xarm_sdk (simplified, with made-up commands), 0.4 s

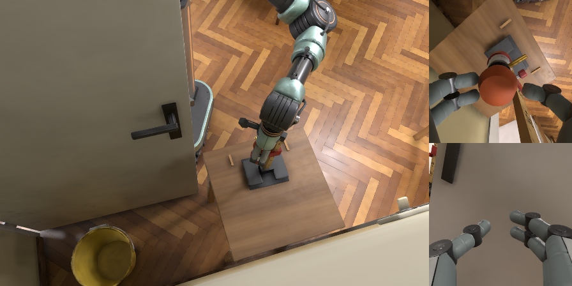R 343 -74 166, 68 74 2, 66 -62 43, 24, tips 0 -21 145, 12 20 147, -12 20 146. L 414 474 276, -2 0 -100, -98 18 2, 49, tips 0 34 130, 12 -32 131, -12 -32 131. Base. Camera 778 397 1141, -37 -7 -93, -23 97 2
right.set_servo_cartesian([343.0, -73.7, 166.3, 87.1, -64.8, 140.1])
right.set_gripper_position(161)
right.move_thumb(0.0, -21.1, 145.0)
right.move_index(11.5, 19.8, 146.6)
right.move_middle(-11.5, 20.0, 146.4)
left.set_servo_cartesian([414.1, 473.7, 275.6, 178.8, -0.2, -100.1])
left.set_gripper_position(329)
left.move_thumb(0.0, 33.8, 129.8)
left.move_index(11.5, -32.2, 130.8)
left.move_middle(-11.5, -32.1, 131.1)
base.move(0.0, 0.0, 0.0)

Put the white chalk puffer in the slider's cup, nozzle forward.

right.set_servo_cartesian([343.1, -73.9, 166.3, 87.1, -64.8, 140.1])
right.set_gripper_position(163)
right.move_thumb(0.0, -20.6, 145.2)
right.move_index(11.5, 20.7, 147.0)
right.move_middle(-11.5, 20.3, 146.0)
left.set_servo_cartesian([413.6, 470.1, 326.4, 178.4, -0.7, -100.1])
left.set_gripper_position(333)
left.move_thumb(0.0, 34.6, 130.4)
left.move_index(11.5, -32.2, 130.7)
left.move_middle(-11.5, -32.2, 131.0)
base.move(-0.1, 0.2, 0.0)
